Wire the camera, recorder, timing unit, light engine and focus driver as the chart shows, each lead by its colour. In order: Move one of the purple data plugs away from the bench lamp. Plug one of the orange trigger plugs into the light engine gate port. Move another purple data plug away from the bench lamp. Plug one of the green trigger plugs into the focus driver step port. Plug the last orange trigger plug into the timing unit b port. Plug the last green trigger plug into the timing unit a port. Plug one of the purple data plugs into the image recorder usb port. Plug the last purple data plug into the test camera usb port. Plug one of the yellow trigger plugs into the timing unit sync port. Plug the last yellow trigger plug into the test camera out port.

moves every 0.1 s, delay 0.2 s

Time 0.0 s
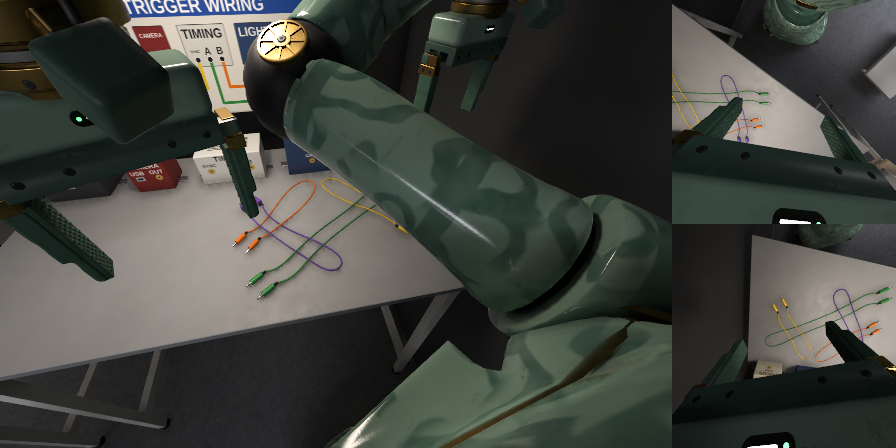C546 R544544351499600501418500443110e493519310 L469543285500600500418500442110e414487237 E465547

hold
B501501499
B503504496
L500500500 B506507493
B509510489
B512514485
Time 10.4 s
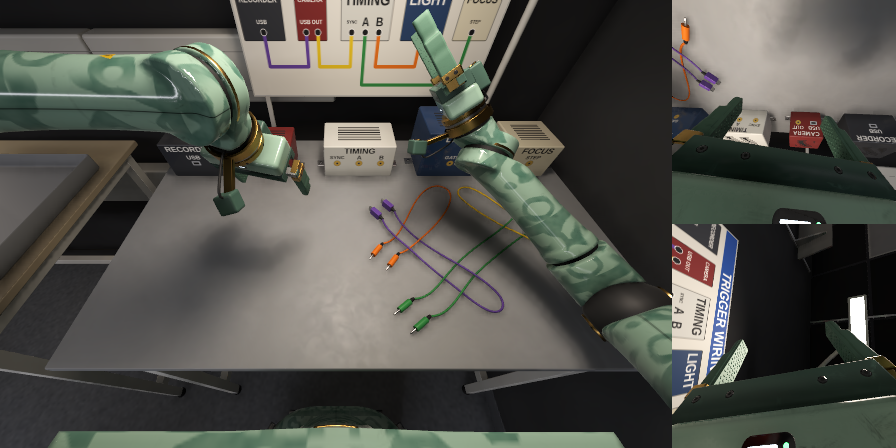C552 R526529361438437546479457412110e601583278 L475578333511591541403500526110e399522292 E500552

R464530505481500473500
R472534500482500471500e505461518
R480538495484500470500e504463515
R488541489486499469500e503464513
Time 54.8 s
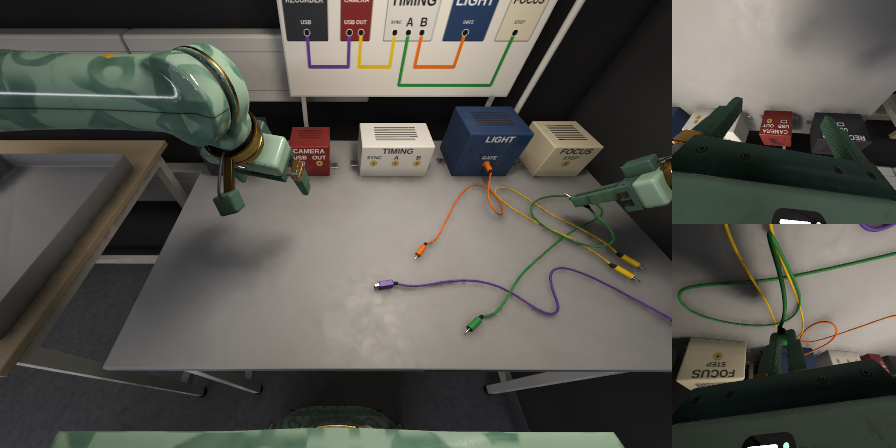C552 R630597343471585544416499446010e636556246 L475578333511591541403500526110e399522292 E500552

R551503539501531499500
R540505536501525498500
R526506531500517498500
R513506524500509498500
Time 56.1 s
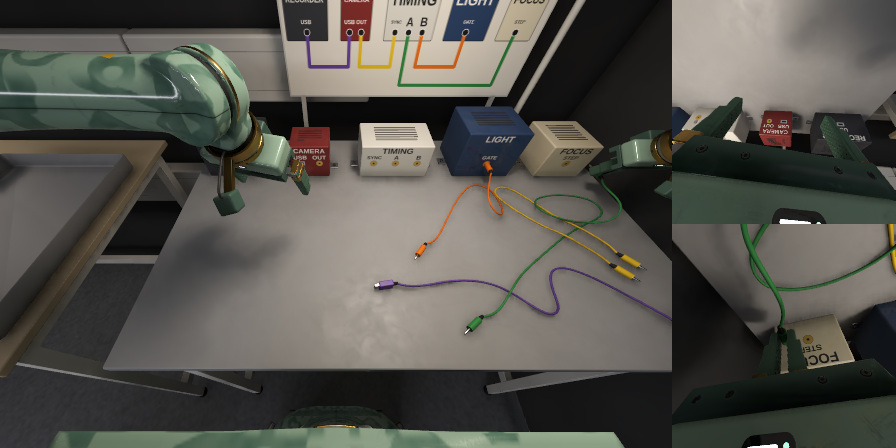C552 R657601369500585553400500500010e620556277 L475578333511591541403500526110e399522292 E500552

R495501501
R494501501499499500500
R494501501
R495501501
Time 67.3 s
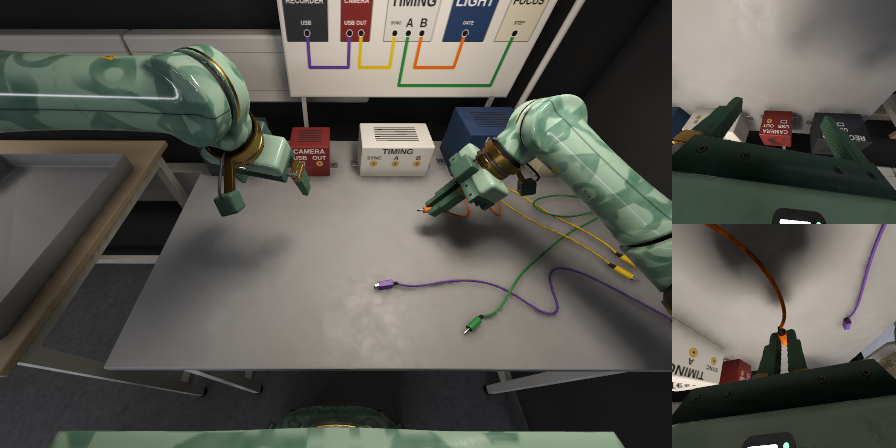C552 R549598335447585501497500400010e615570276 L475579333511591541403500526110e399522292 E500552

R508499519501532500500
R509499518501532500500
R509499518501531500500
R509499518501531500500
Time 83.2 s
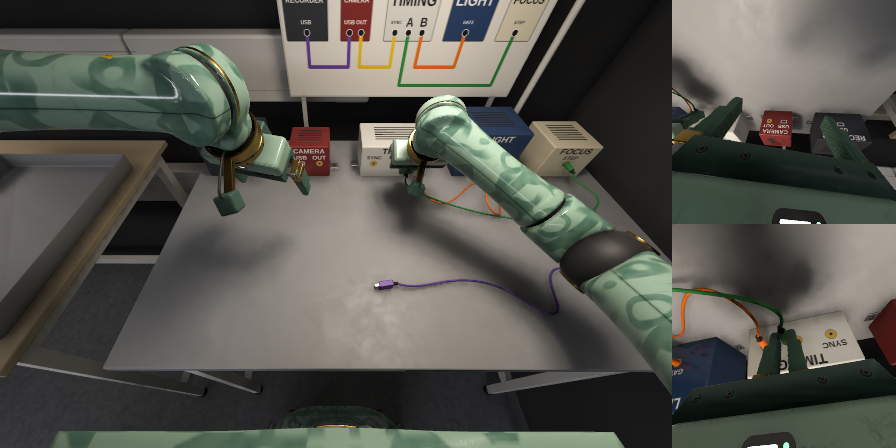C552 R542602370499585553400500499010e592574291 L475579333511591541403500526110e399522292 E500552

R496502500
R495503501
R495503501
R496502502
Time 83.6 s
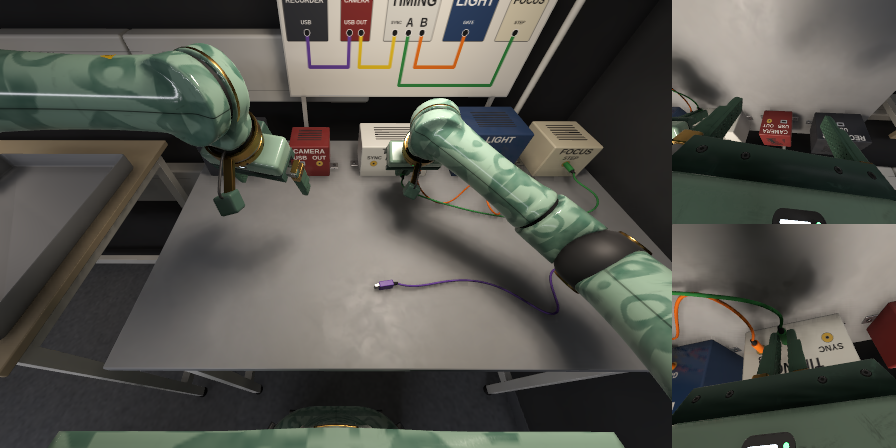C552 R540603370500585553400500500010e590574291 L475579333511591541403500526110e399522292 E500552

R497501503
R498501504
R499500505
R500499505
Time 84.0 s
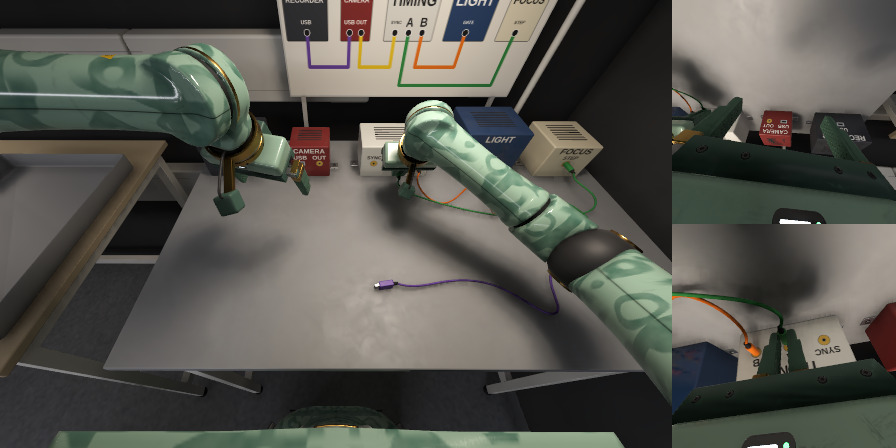C552 R539604371500585553400500499010e589575292 L475579333511591541403500526110e399522292 E500552

R500499505
R500499505
R500499506500501499500
R500499506
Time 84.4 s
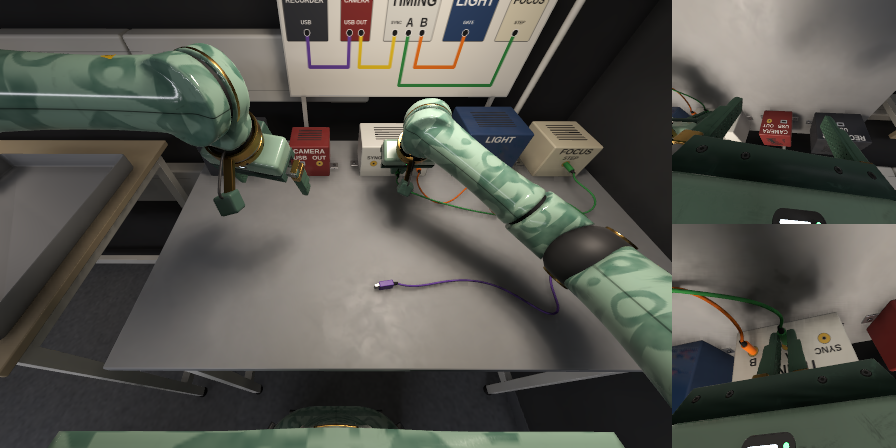C552 R538604374499585553400500499010e587574293 L475579333511591541403500526110e399522292 E500552

R500499507
R501499507
R501499508
R501499509
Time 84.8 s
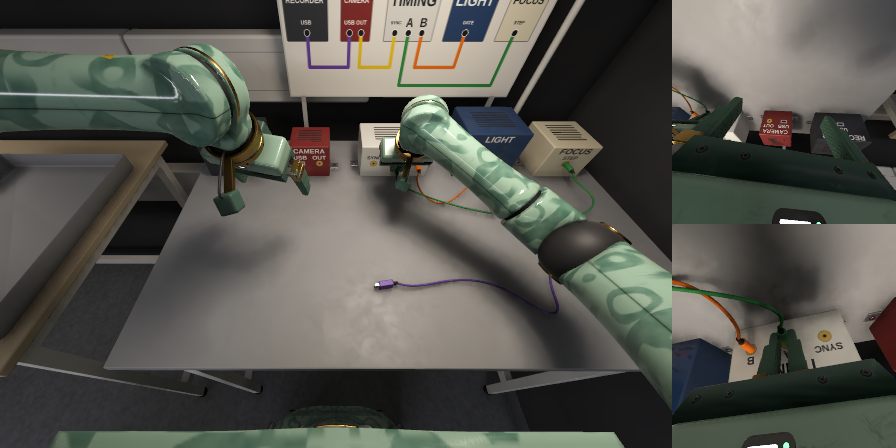C552 R538604376501585552400501500010e585573294 L475578333511591541403500526110e399522292 E500552

R501499510
R500500500500500500500
R500500501501500500500
hold
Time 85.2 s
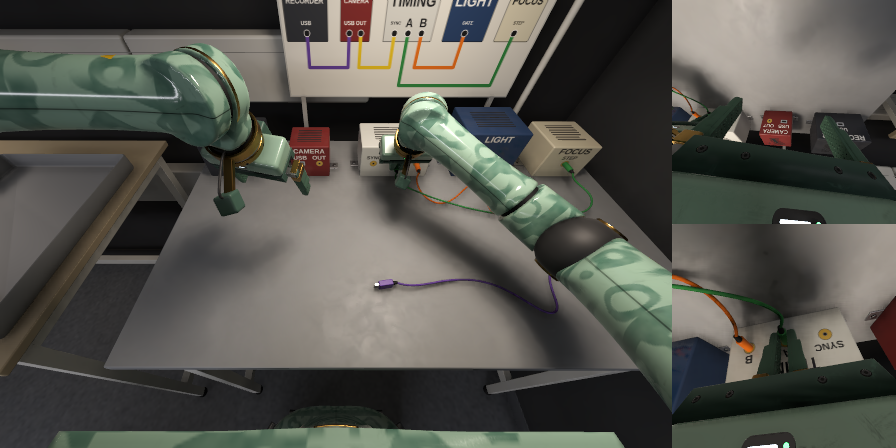C552 R538604377501586551400501500010e584572295 L475578333511590541403500526110e399522293 E500552

R500500501
hold
hold
R500499501501500501500
R500499500
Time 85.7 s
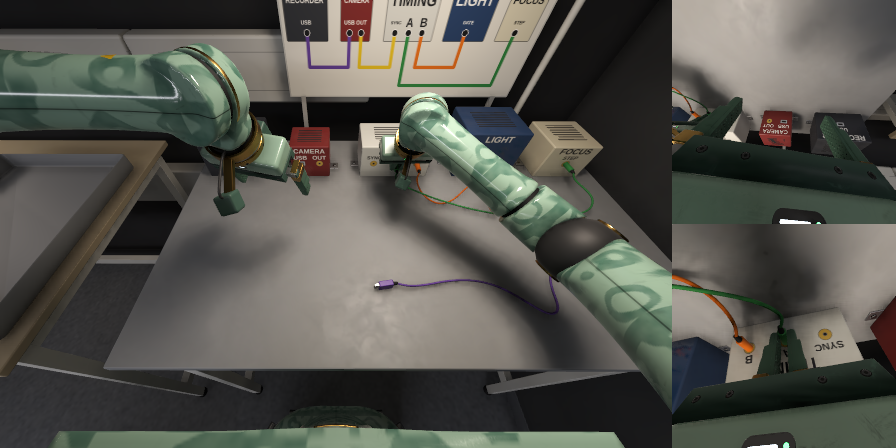C552 R538604377501586552400501500010e584573295 L475579333511591541403500526110e399522292 E500552

R500499499
R500499499501500500500
hold
hold
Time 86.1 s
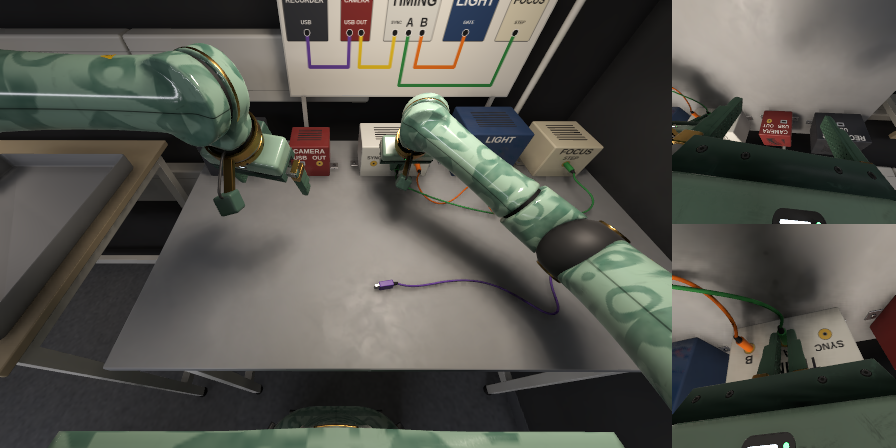C552 R538604377500585552400500500010e585573294 L475579333511591541403500526110e399522292 E500552

R500499499500500500521
hold
hold
hold
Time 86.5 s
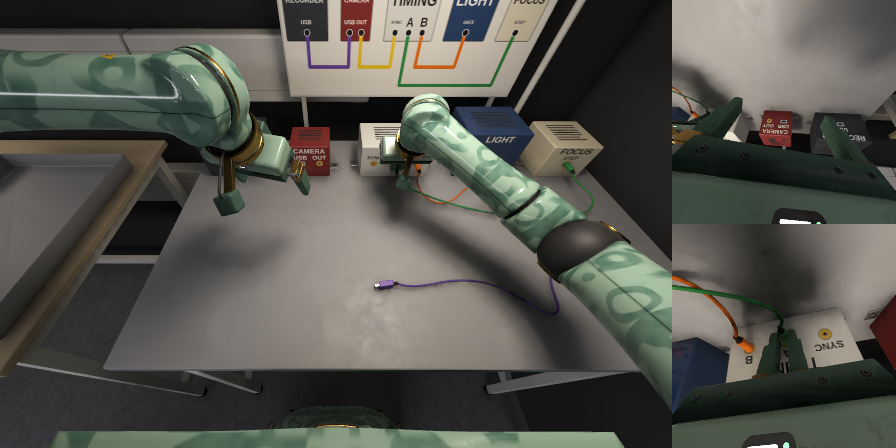C552 R538604377500585553400500500025e585573294 L475579333511591541403500526110e399522292 E500552

R500494497 L496500504
R500483492 L489500512
R497475483498495500500 L480500522
R492473470493487499500 L473501531
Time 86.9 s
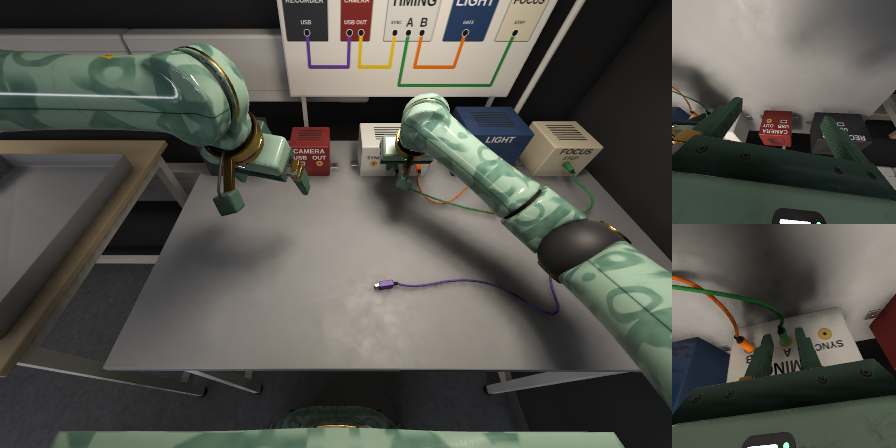C552 R538603376500585553400500500031e585573294 L474579334511591541403500526110e398522292 E500552

R490478461488480498500 L471502534
R488488456485475497500 L473501531
R487497455484472495500 L479501525500499500500
R487501455484471493500 L486500517
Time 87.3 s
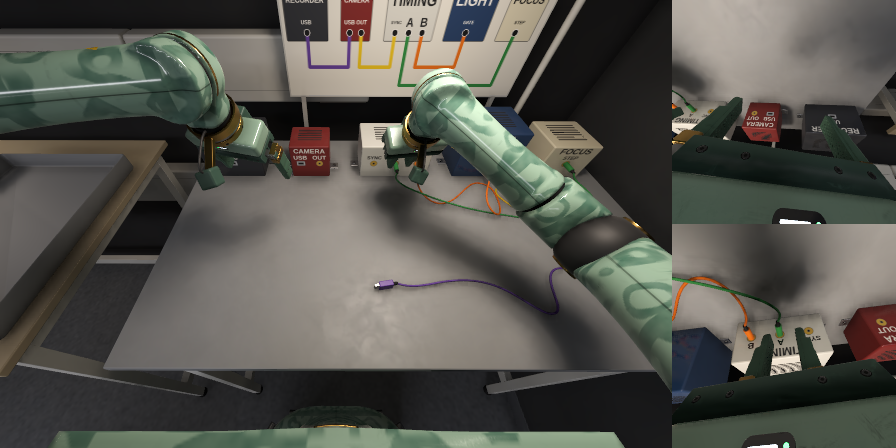C552 R536593365493589544402501483031e590570294 L464579346511591541404500526110e394526289 E500552

R488502456484472492500 L492500510
R489502457485472491500 L496499504
R490503457486472489500 L499499500
R490503457488472488500
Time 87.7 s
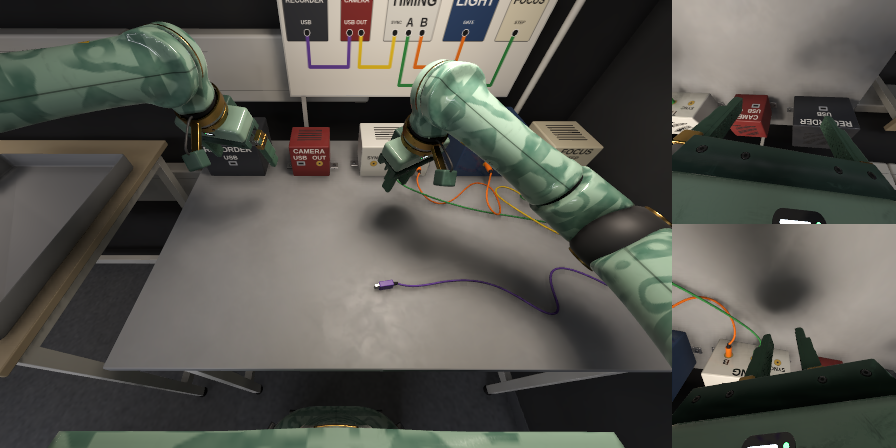C552 R531593345488597519417501444031e592565295 L457580354511591541403500525110e393528289 E500552

R491502458489471487500
R491502458490471486500
R491502459492472485500e484469513
R492502460494472484500e479464514
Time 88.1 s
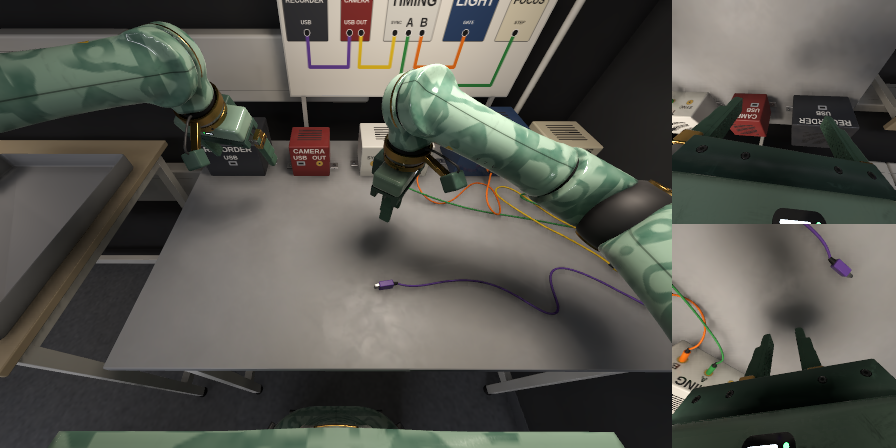C552 R527594327502600500448501415031e590558299 L457580355511591541403500525110e393528289 E500552

R492504461495472483500e474467513
R492508462497472483500e467472511
R493514467499475486500e467483508
R495522476499482490500e473501504
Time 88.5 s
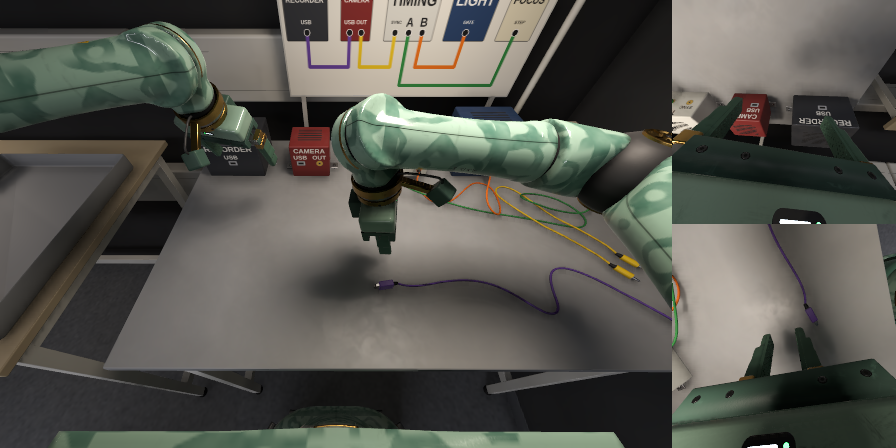C552 R524596310526597498487501401031e582545304 L457580355511591541403500525110e393528289 E500552

R497524486499490494500e483514501
R499520494500496497500
R500513498
R500505499
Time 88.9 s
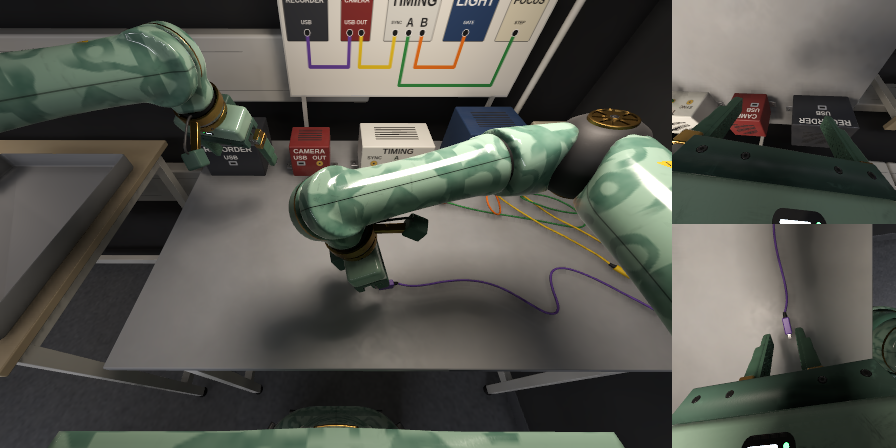C552 R522604300541591507515500401031e570543306 L457580355511591541403500525110e393528289 E500552

R500501499
hold
hold
R500500500
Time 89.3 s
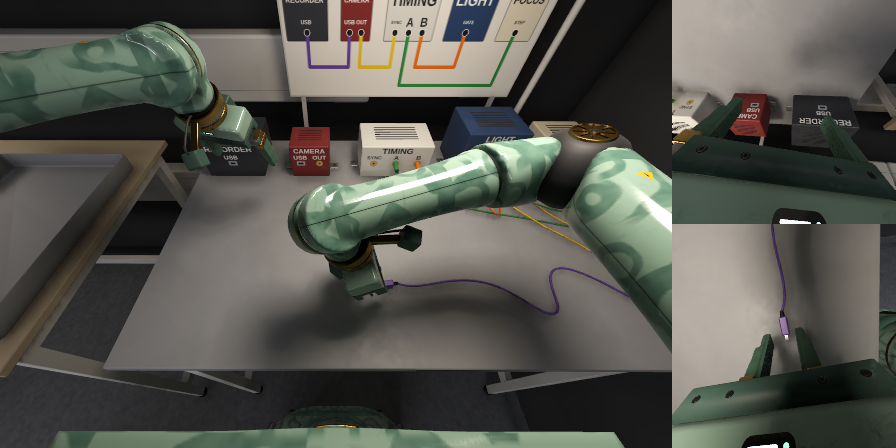C552 R522608299542591507516500401031e570546306 L457580355511591541403500525110e393528289 E500552

R501502499
R501504498
R500505498
R500505499
R500505499
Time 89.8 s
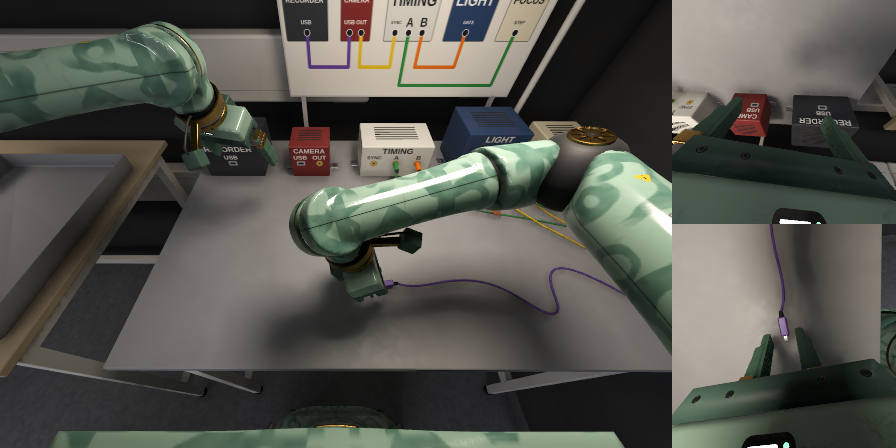C552 R522609299541591507516500401031e570547306 L457580355511591541403500525110e393528289 E500552

R501505499
R500505499
R500504500
R500504500
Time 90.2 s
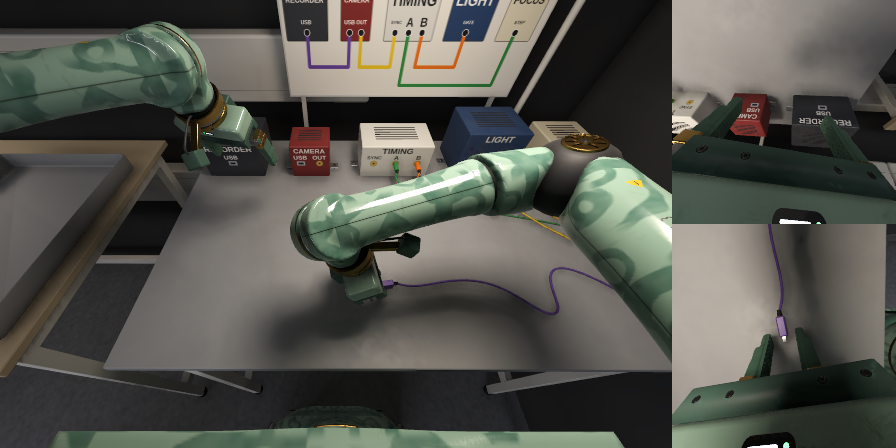C552 R522611299541591507516500401031e570549306 L457580355511591541403500525110e393528289 E500552

R501505500
R500505499
R500505499
R500505499
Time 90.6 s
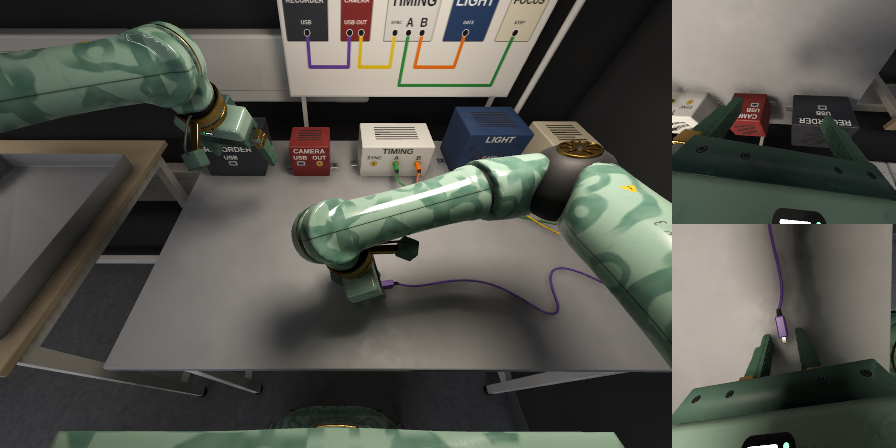C552 R522614299542591507516500401031e570551305 L457580355511591541403500525110e393528289 E500552

R500500499
hold
hold
hold
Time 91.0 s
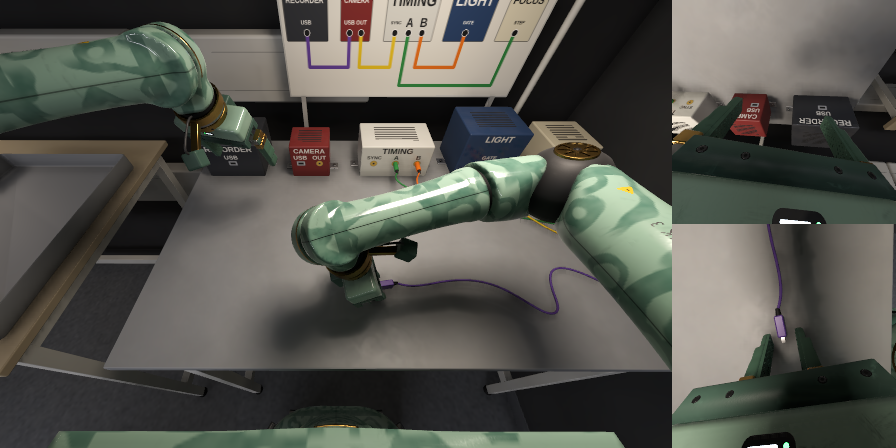C552 R522614299542591507516500401032e570551305 L457580355511591541403500525110e393528289 E500552

hold
hold
R500500500500500500468
hold
hold
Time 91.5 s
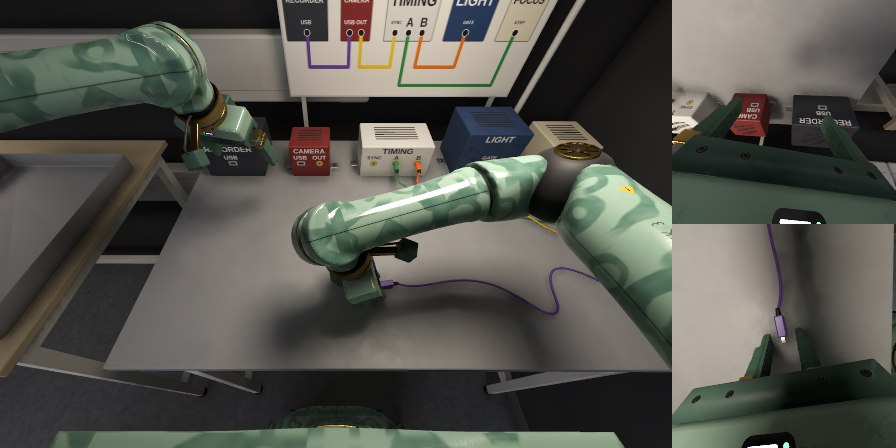C552 R522614299542591507516500401031e570551305 L457580355511591541403500525110e393528289 E500552

hold
hold
hold
hold
hold
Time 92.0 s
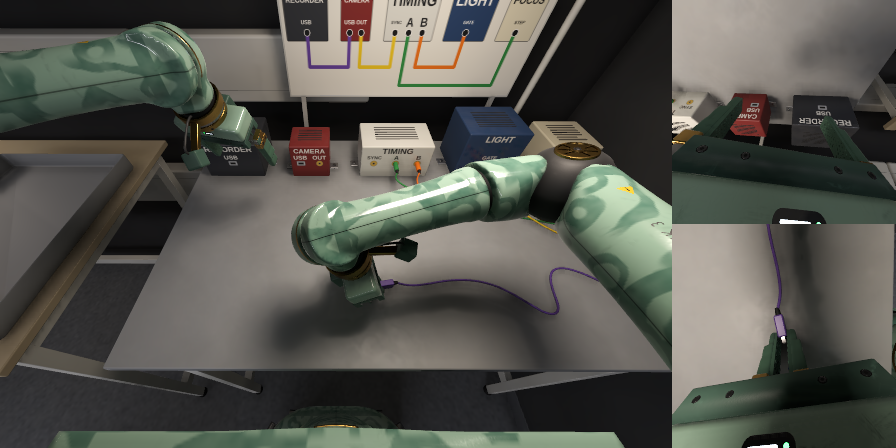C552 R522614299542591507516500401011e570551305 L457580355511591541403500525110e393528289 E500552

hold
R500488499 L500498496500501498497
R500476499499501500500 L500497492499501496490
R496465500497507500500 L500496487498502495500
R491461500494515500500e493465503 L501496484498503493493
R486468501491522500500e491473502 L501496482498503492500
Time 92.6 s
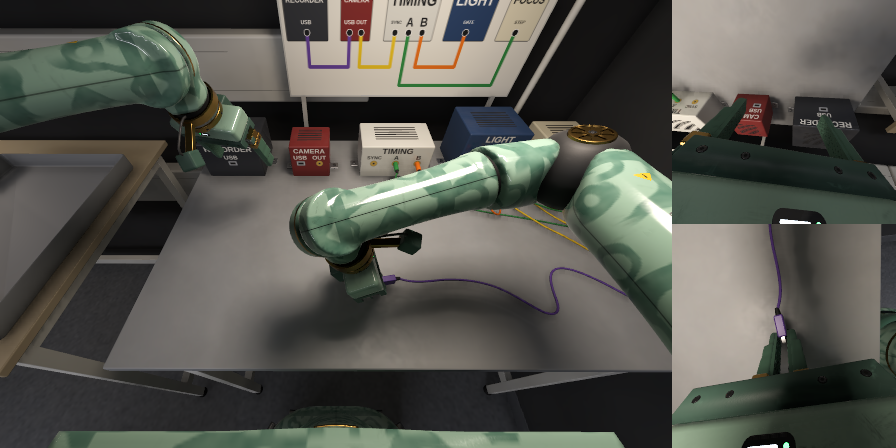C552 R522608299542591505515499401011e570547306 L457579352515590540404504526100e391529287 E500552

R483479502490526501500e490484501 L500495480497503491492
R482487502489528502500e493493500 L501495480497504491500
R481491502489529503500e496499500 L501494480497504491493
R480494502490529505500 L501495480496504491500
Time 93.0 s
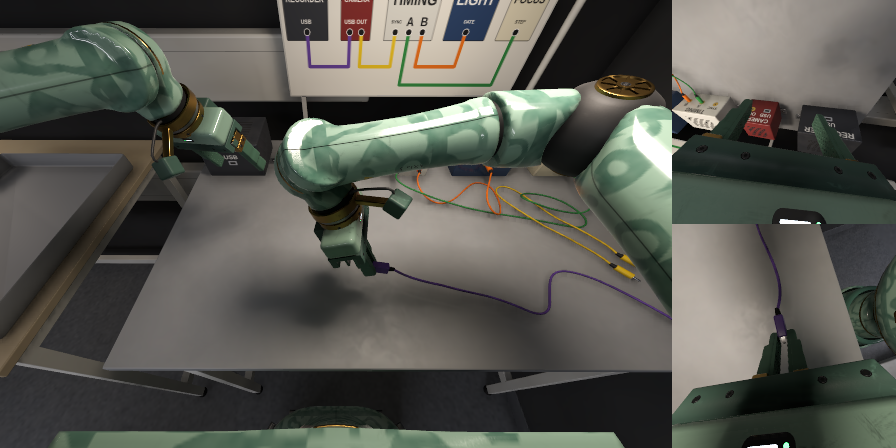C552 R515595299539590480481486403011e566535307 L457577344528589536406517531085e385530282 E500552

R479495503491528506500 L500495480496504491492
R479494504491528507500 L500494480496504491500
R478494504492528508500 L501494480496504491492
R478495505493528509500 L501494480496504492500
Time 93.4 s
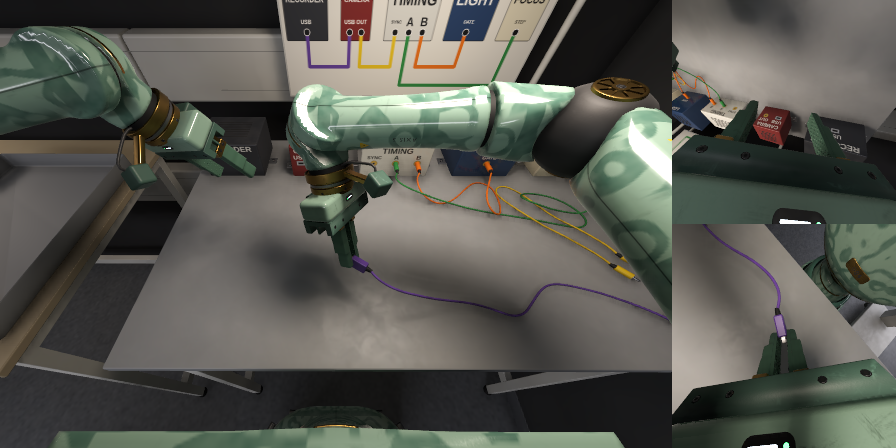C552 R506592301518587453444470423011e565535307 L458575336541586529411531535070e379532275 E500552

R478495506493529509500 L501494480496503492493
R478494507494529510500 L500494479496503491500
R477494508496528511500 L500494479496504491493
R477494509497528511500 L501494479496504492500
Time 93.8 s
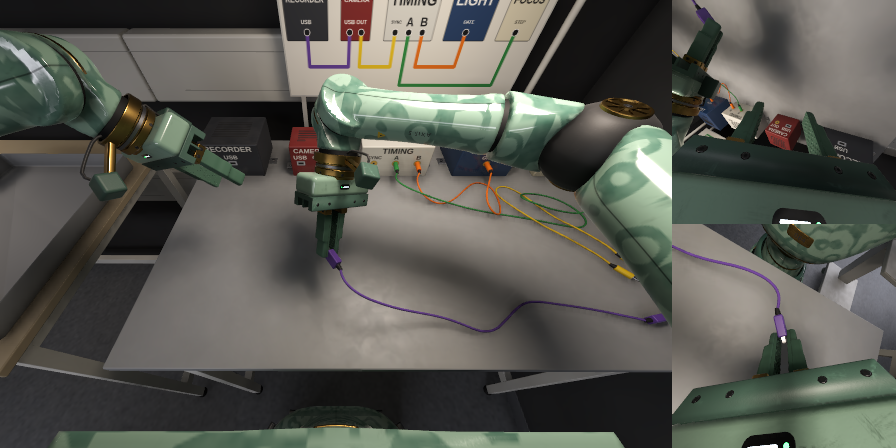C552 R496590303485581443422455457011e570540306 L458572327553582522418543537055e374534268 E500552

R477494509498529511500 L502495480496504492492
R478494510500529512500 L504498481495504491500
R478493511501529512500 L506501482495504492497
R479494512502529512500 L510505485496503494500
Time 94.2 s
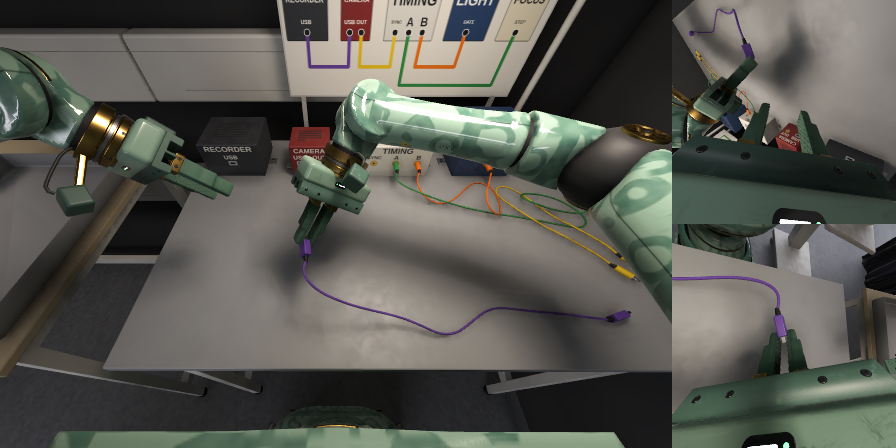C552 R486587308450573454420441494011e579546305 L458570319564575515426556538040e371535261 E500552

R480494513503528512500 L513509490498502496500
R483494511504524510500 L515512495499501497500
R487494508503519508500 L514512498
R491496505503513505500 L512511499
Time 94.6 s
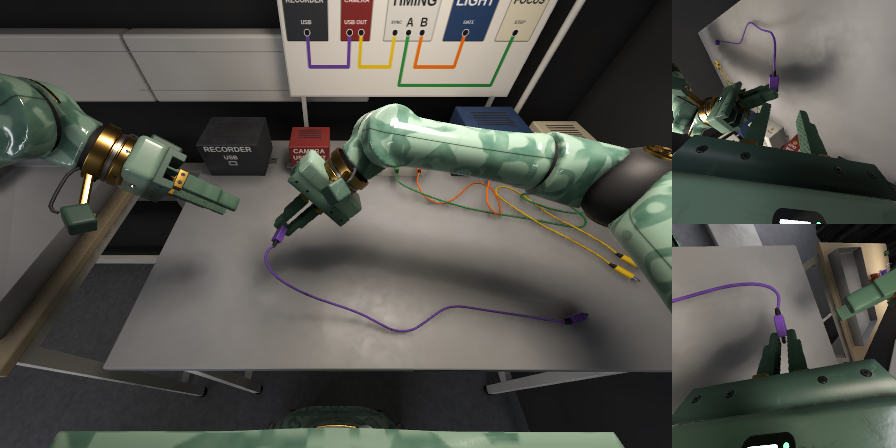C552 R477585313425564482434429523011e587550302 L463573314571570509433563538037e370538259 E500552

R494497502503509503500 L509509500
R497498500 L506506500
R500499500500501501500 L504503500500500500500
hold
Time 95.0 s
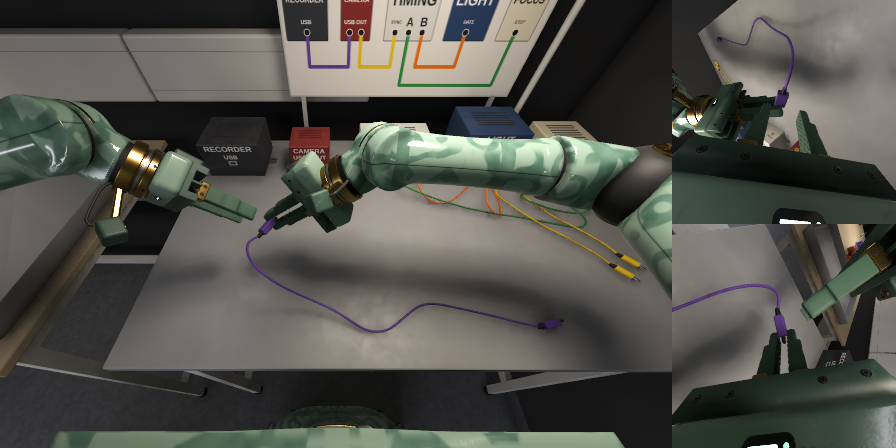C552 R473583316419559498444424532011e589549301 L468577313571569508433564538037e371540263 E500552

R500499499 L501500500
hold
hold
L503500500501501499500
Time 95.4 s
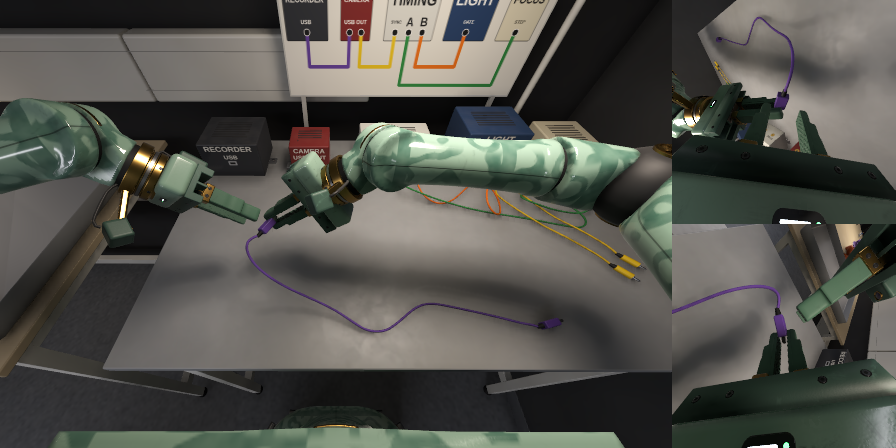C552 R473583316419558498444424532011e589549301 L468578313572569508433564538037e372540264 E500552

L506501500
L507503499502501499500
L508505498502501498500
L508506497
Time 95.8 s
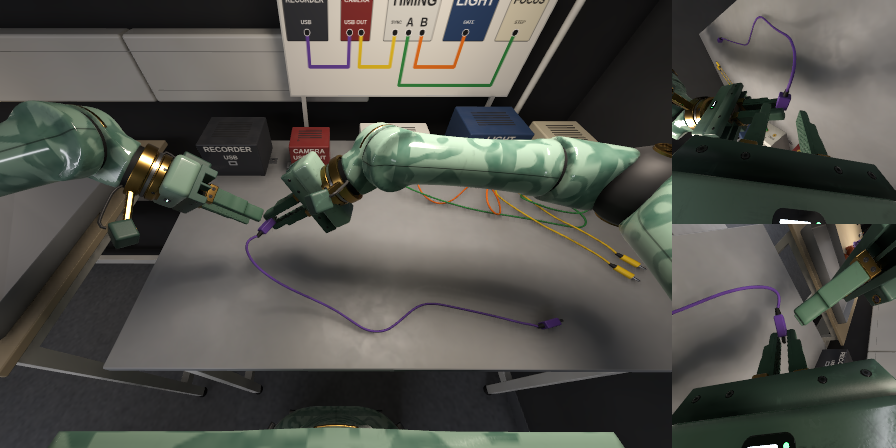C552 R473583316419558498444424532011e589549301 L470578314572569508434564539037e372540264 E500552

L507507497
L505507497
L504505497e501498502
L503503497
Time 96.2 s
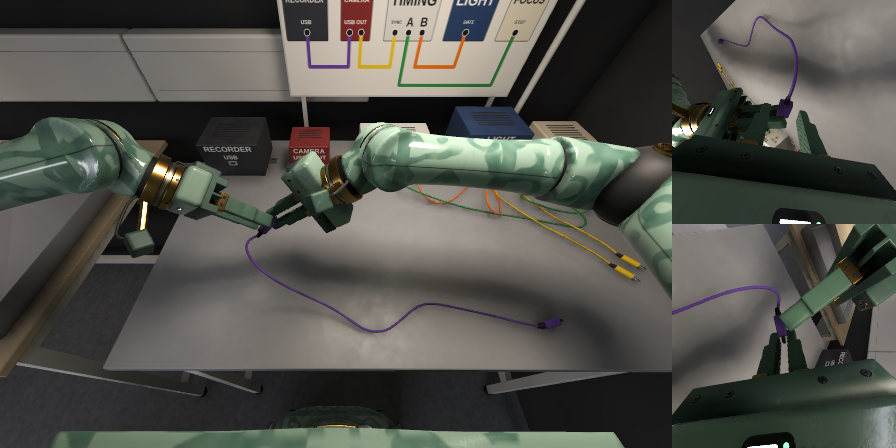C552 R473583316419558498444424532011e589549301 L473581313574567508436565541037e373542266 E500552

L502502498
L501501499
hold
hold
